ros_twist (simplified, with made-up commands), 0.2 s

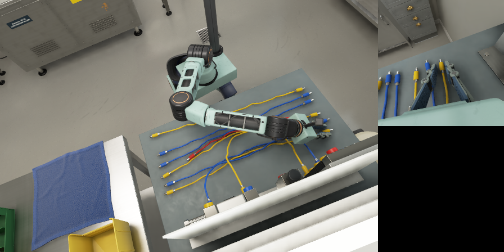R 623 227 23, 18 75 -64, 97 -23 0, 25. Camera 803 -270 934, -47 5 -88, 45 87 -19

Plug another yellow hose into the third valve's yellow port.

twist: {linear: {x: -0.001, y: 0.000, z: 0.002}, angular: {x: 0.03, y: -0.02, z: 0.00}}
gripper: {position: 0.000}
